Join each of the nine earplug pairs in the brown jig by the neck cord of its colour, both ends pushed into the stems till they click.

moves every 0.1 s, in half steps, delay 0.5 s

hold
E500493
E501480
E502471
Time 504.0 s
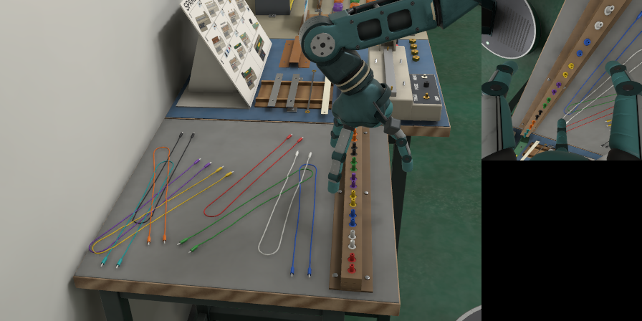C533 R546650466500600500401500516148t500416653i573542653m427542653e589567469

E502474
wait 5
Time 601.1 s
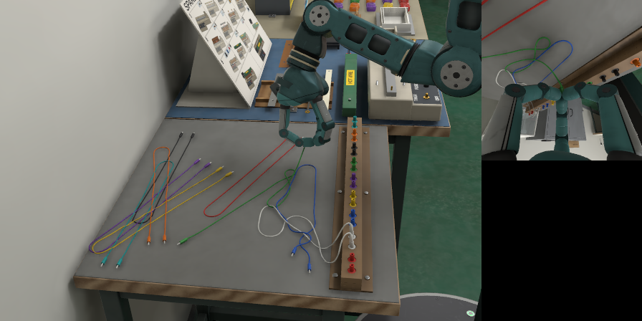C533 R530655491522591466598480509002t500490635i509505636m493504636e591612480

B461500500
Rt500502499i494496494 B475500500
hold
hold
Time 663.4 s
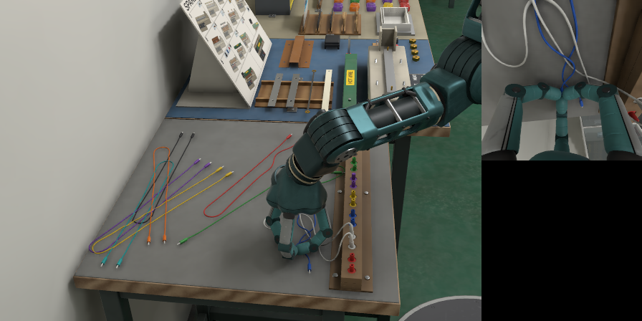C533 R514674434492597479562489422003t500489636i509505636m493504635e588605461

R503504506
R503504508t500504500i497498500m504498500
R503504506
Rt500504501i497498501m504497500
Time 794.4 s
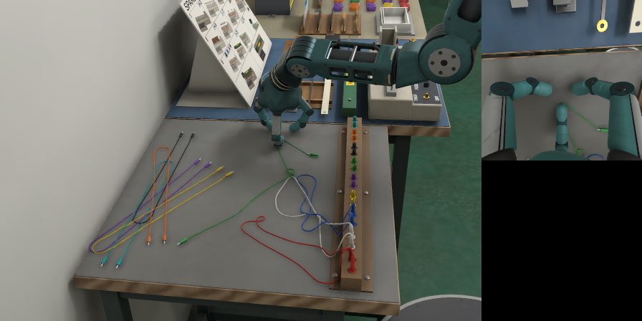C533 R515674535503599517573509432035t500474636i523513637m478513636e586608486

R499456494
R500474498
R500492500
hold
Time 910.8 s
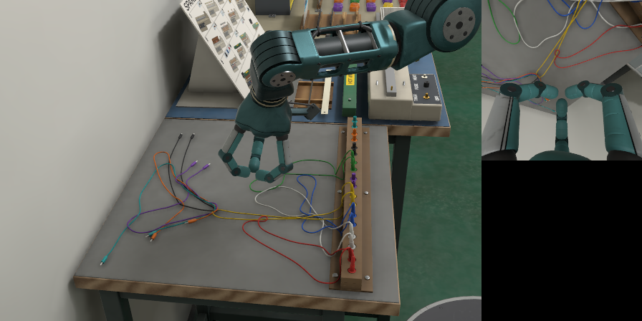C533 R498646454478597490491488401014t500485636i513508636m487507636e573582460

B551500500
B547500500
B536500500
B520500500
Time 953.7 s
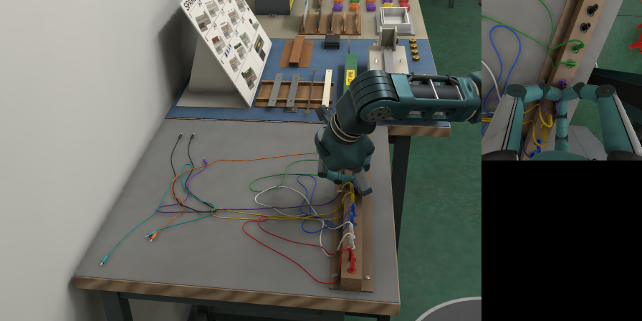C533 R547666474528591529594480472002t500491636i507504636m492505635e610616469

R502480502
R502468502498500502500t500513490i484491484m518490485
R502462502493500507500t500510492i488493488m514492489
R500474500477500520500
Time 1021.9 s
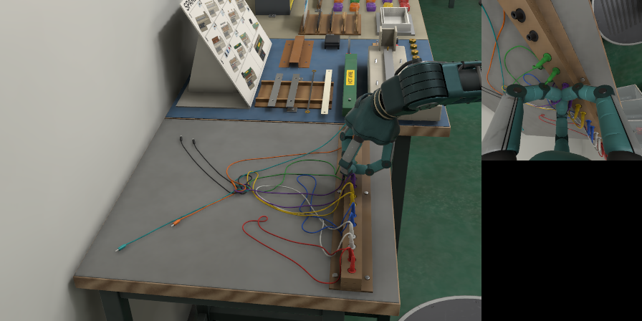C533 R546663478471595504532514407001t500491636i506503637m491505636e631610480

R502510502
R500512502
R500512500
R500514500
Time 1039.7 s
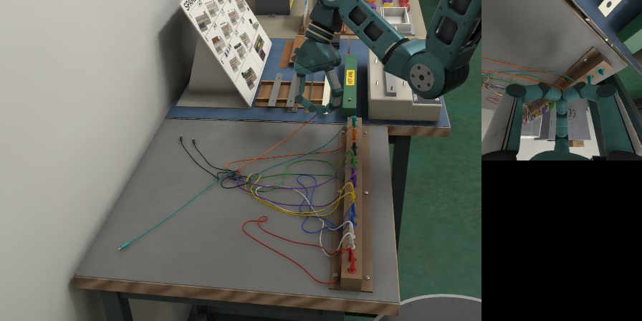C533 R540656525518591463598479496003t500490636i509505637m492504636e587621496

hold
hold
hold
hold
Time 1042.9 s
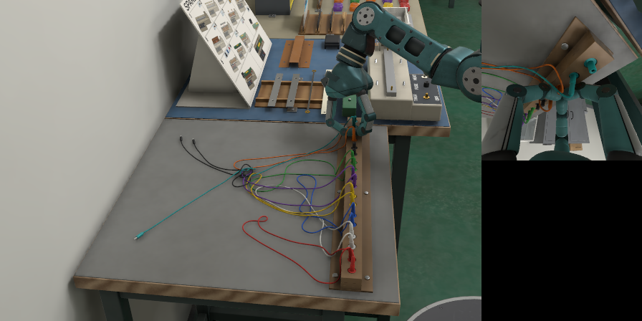C533 R556667517518591463598479496002t500491636i509505636m492505636e607621491

Ri492495495m507496495
R496496503
R498508500
R498512500
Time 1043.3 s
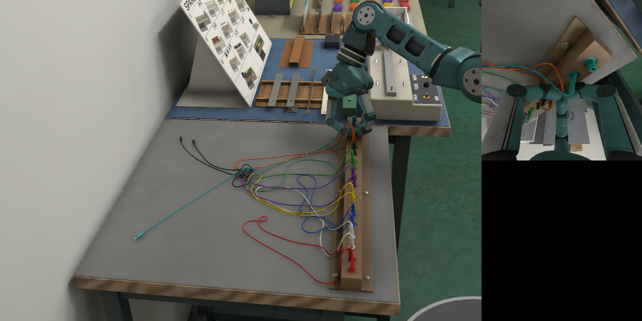C533 R556666517518591463598479496002t500491636i509505636m492505636e607621490

R500514500
R498518500
R498518500
R496514503
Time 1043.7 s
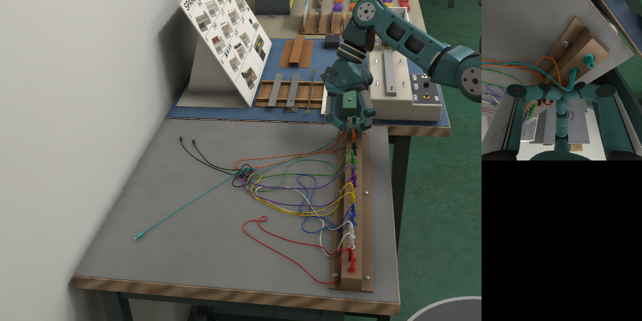C533 R556664518517591463598480496002t500491636i509505637m492504636e607621491

R493508509
R490506512
R488506516
R487504518
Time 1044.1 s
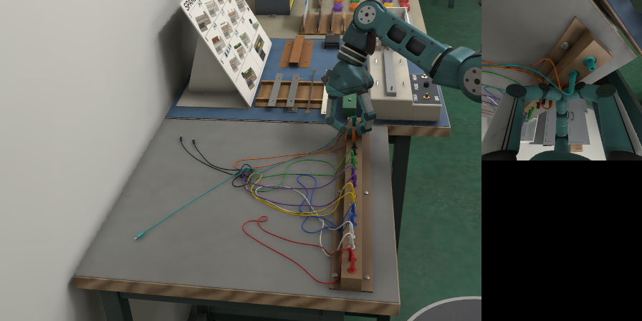C533 R556666517517591463598480496002t500491636i508505636m493504636e607621490

hold
hold
R490500512
R491496508
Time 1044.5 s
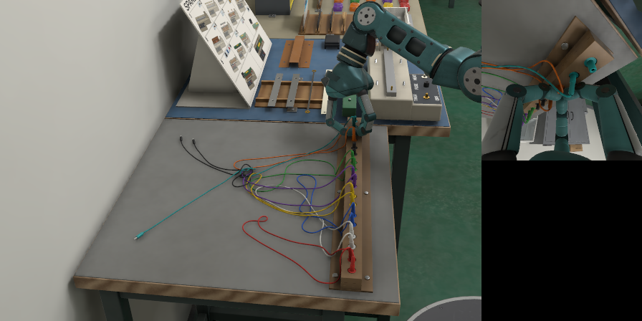C533 R556667517518591463598480496002t500491636i508505636m493504637e607621491

R493492505
R494486503
R494476501t500506496i492495494m507496494
R496468501
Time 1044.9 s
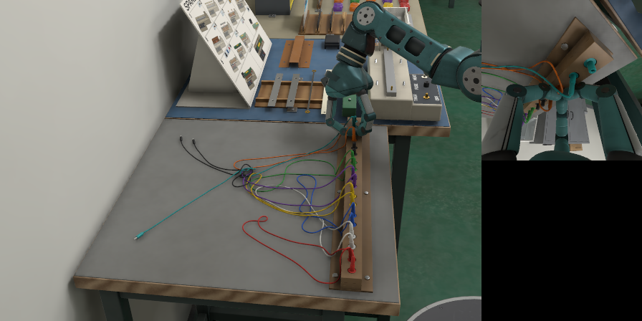C533 R556667517518591463598479496002t500491636i508505636m492504637e607621491

R500468500500498500500
R502470498
R502480498
hold
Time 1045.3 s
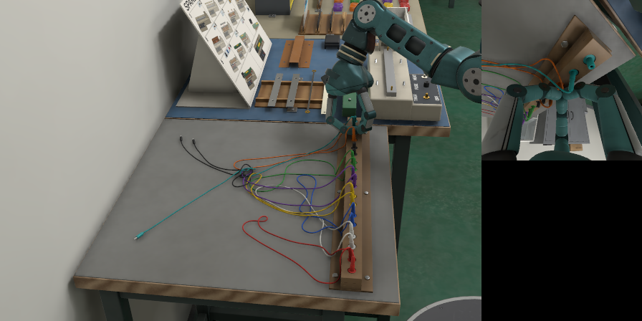C533 R556665517518591463598480496002t500491637i509505637m492504637e607621490

hold
hold
R500520502
R500536502498502498500
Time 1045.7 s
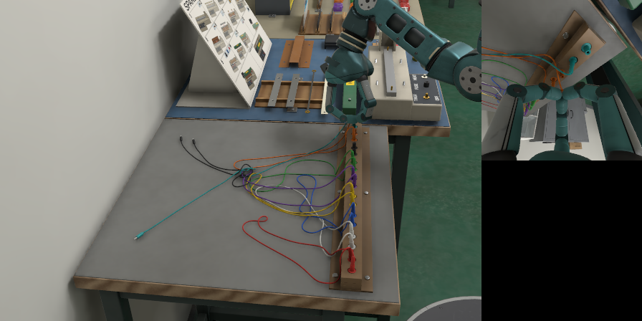C533 R555658517517592464598480496002t500491637i508505637m493504637e606621491

R500534500
R500522500500500500500
R502516500
R502514500
R502516500
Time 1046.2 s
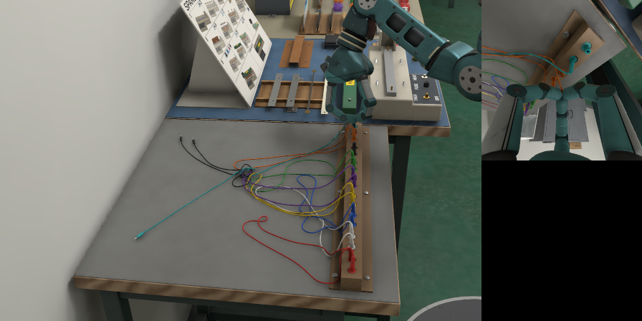C533 R556659517517591464598480497002t500491637i508505637m493504637e606621491

R500520500
R500520502
R499518504
R497514507
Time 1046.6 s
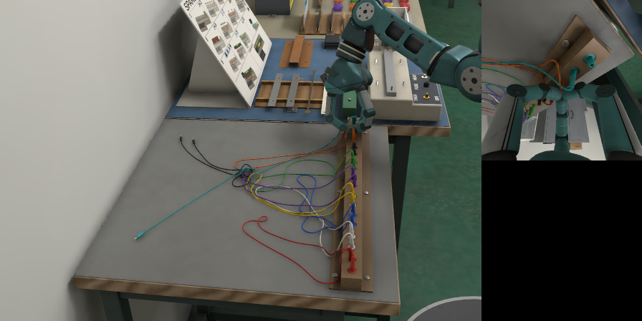C533 R556664517518591463598479496002t500491636i508505637m493504637e607621491

R496506511
R494506513
R492504515
hold
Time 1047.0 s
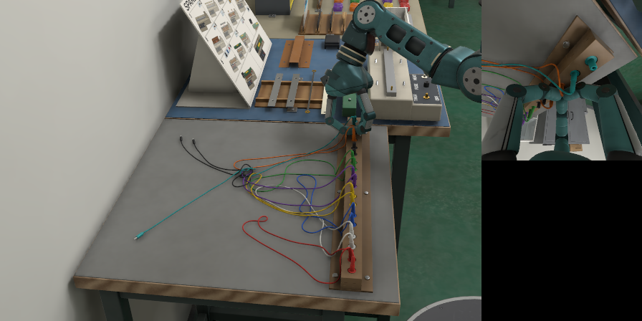C533 R556666517517591463598480496001t500491635i509505635m493504636e607621491

hold
R494504513
hold
Rt500508496i490494494m509495493
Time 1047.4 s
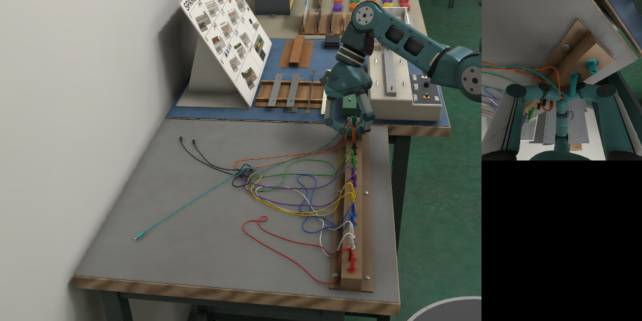C533 R555666518518591463598479497001t500491635i508505636m493504636e606621491

Rt500512492i485491488m515491487
Rt500516488i480489482m519489481
hold
Rm519489481
R497500509
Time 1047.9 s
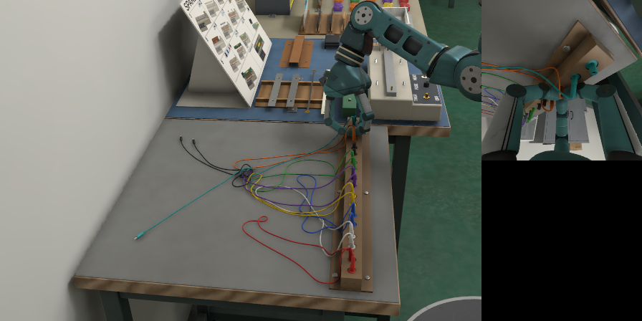C533 R555666518518591462598479497002t500491636i508505636m493504636e606621492

R501496504
R502490500
R502480498
R502468498502500502500
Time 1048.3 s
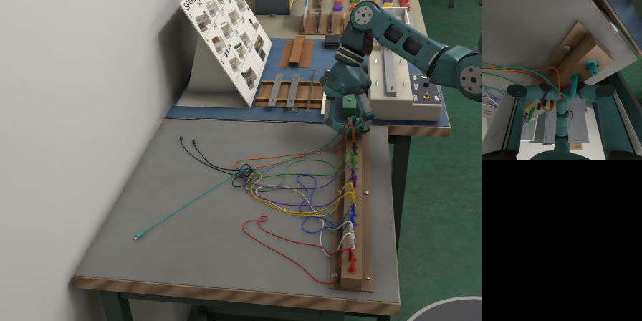C533 R555666518518591462598479497001t500491636i508504636m493504636e606621492

R502462498509500505500t500512491i483490486m515492486
R502474498528502512500t500511492i485491488m513492488
R499488496548504520500
R499496496559506527500t500512491i484490486m514492486
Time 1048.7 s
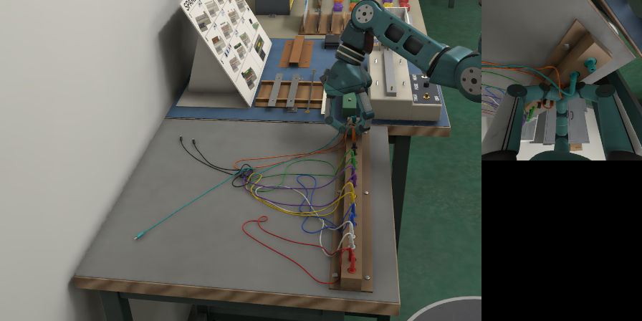C533 R555665518518591463598479496000t500491636i508505636m494503636e607621491

R501500496559506527500t500514489i482489484m516491484
R502500498550504522500t500515488i480488482m517490482
R500500500535502516500t500516487i479488481m518490481
R498502500520500509500t500514489i481489483m516490483
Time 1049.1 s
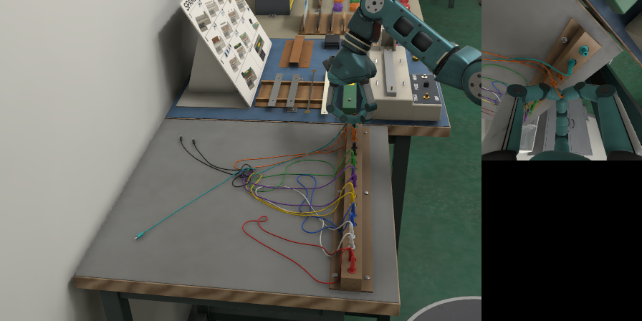C533 R555659518511597477599487492000t500491636i508505636m494503636e609622488

R498502500507500503500t500513490i482490485m515491485
Rt500512491i484491487m513492487
hold
R502500500
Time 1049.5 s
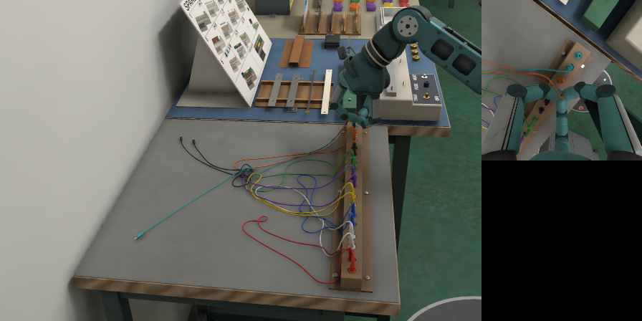C533 R555659518493598517599509488000t500491636i508505636m494503636e626624472

R500502502502500502500
R498508511507500503500
R496516515511500504500
R498520511
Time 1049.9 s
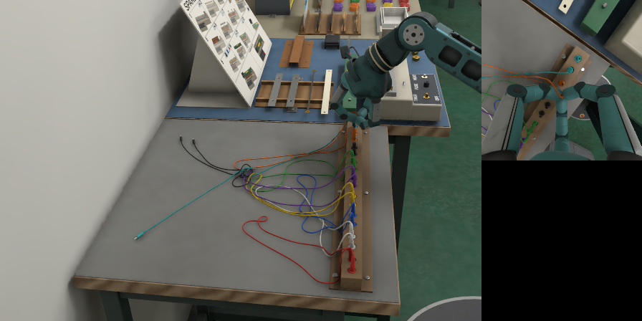C533 R554659519491597522599512488000t500491636i508505636m494503636e630624469

R498518502
R498514500502500502500
R500510500
R502506498500500500500
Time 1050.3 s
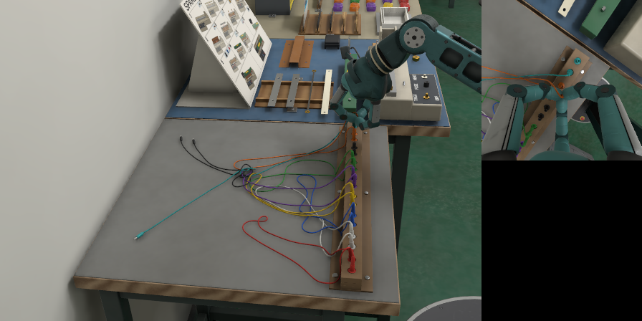C533 R554660520489596525598514489000t500491636i508505636m494503636e631623469

R502506498t500513490i482490485m515491485
R501508496t500514489i481489483m517490483
Rt500516488i479488481m518490481
R500510498
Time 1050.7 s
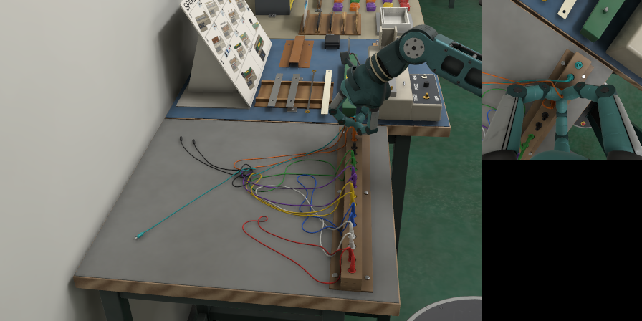C533 R554663521488595528598516489000t500491636i508505636m494503636e632623468

R500510500
R502512500
R502514500
R502514500
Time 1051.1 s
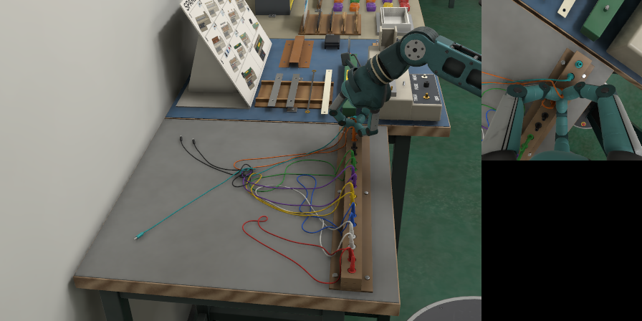C533 R554664521488595528598516489000t500491636i508505636m494503636e633623467

R502516500
R504518497
R503518495
hold
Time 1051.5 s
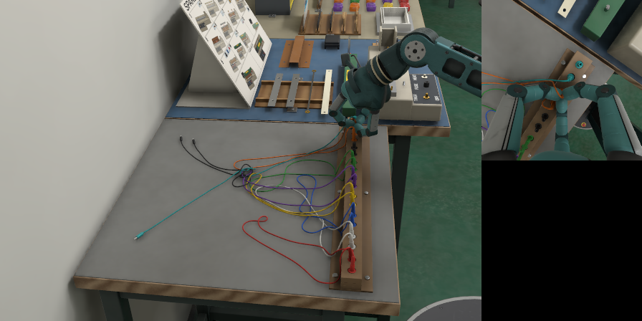C533 R554664521488595529598516489000t500491636i509505636m494503636e633623467

R504516497
hold
hold
R502510500t500511492i484491488m513492488
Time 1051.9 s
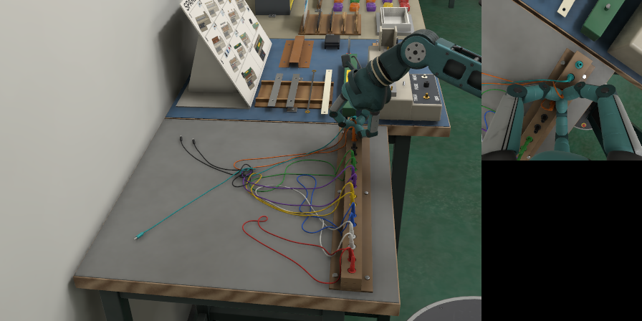C533 R554665521487595529598516489000t500491636i509505636m494503636e633623467

R502504500t500503498i495497497m504498497
R502502502t500499500i499500500m499500500
R502502502495500497500t500499500i501500500
R500500502483500493500t500499500i501501500m498501500
R498496502469500487500t500498500i502501500m498501500
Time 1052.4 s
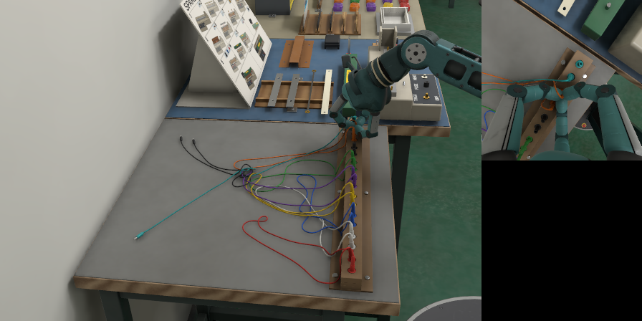C533 R554665521487595529598517489000t500491636i509505636m495503636e633623467

R496492503465500484500t500496500i503502500m494503500
R496492503465500486500t500500499i500500499m502499500
R498494502478500491500t500504498i496498498m504497498
Rt500510495i489493493m512493492
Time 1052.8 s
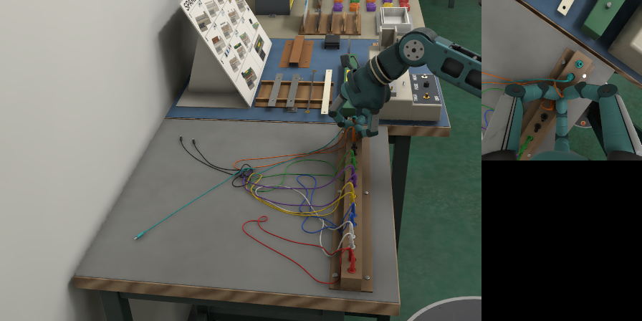C533 R554665521489596525598514489003t500489637i510506636m494504636e632623467

Rt500504501i497498501m502499501
Rt500503499i496498498m505497497
Rt500508494i489493491m512493490
Rt500514489i482489483m518489482
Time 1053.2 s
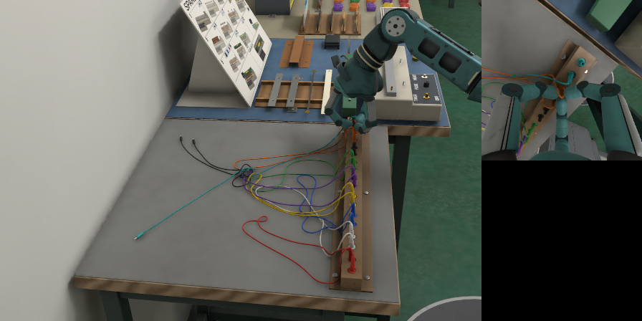C533 R554663521499600501599501487007t500487636i512507636m492505636e621624475

Rm518490483
hold
R500504500
R502508500
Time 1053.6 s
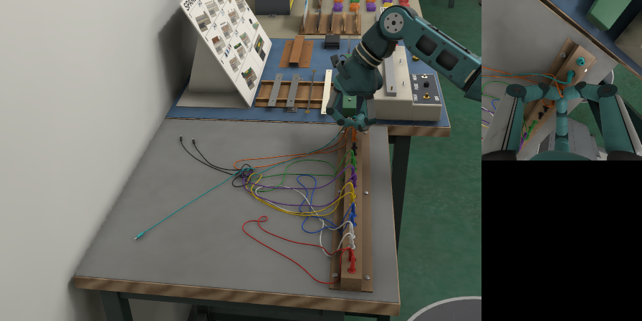C533 R554663520500600500599500487001t500490636i510506636m495503636e620624476

R502510498
R504514497
hold
R504514497
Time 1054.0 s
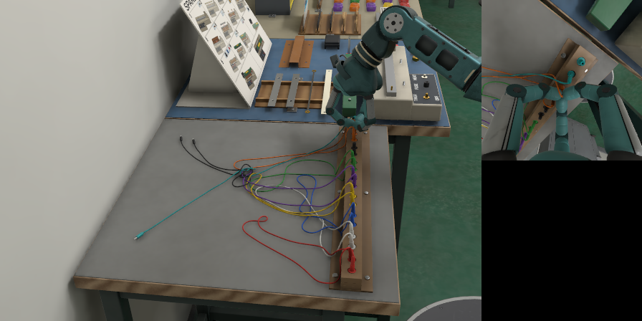C533 R554663520500600500599500487001t500491636i509505636m495503636e620624476

hold
hold
hold
R502510500t500512491i484491487m516491486
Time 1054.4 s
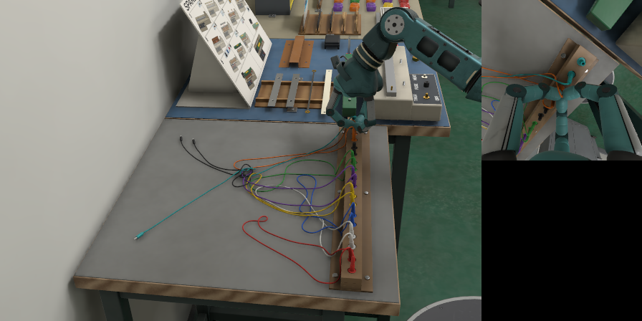C533 R554664520499600501599501487001t500491636i509505636m495503636e620624476

R502506500t500503495i493496493m505497493
R500504500t500493499i504502499m493504499
R500500502t500490501i508505501m488507501
Rt500489503i509505503m487508503
